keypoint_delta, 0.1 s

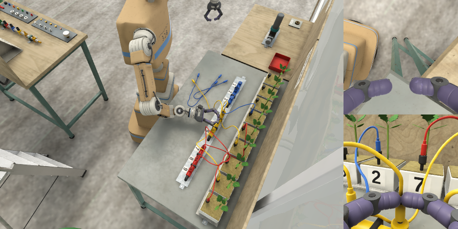R 279 1150 679, 98 1 -20, -20 0 -98, 0, tips 0 -8 131, 0 8 132. L 290 1048 1417, 6 100 -1, 98 -6 16, 18, tips 0 18 130, 0 -17 131. Base. Camera 2083, 0 85 52, 100 0 0

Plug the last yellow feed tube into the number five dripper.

R495512502500504500500504500t500527473i500461456 L500500500496500500504500501t500500500i500500500 B500500500
